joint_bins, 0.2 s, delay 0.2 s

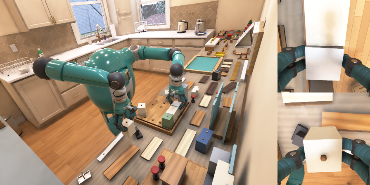R joints 121 64 -109 96 -64 72 -57, 491 -213 163, 1 0 -100, 25 -97 0, 43, tips 0 -30 145, 12 29 146, -12 29 146. L joints 87 47 -66 86 -93 93 -109, 517 135 91, 0 0 -100, -97 -25 0, 43, tips 0 30 145, 12 -30 146, -12 -30 146. Torso joints 477. Base. Camera 966 -454 639, -70 50 -51, 64 76 -13

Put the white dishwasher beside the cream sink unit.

128 128 128 128 128 128 128 55 128 128 128 128 128 128 128 128 128 128 128 128 128 128 128 128 56 128 128 128 128 128 128 128 128 128 128 128 128 128
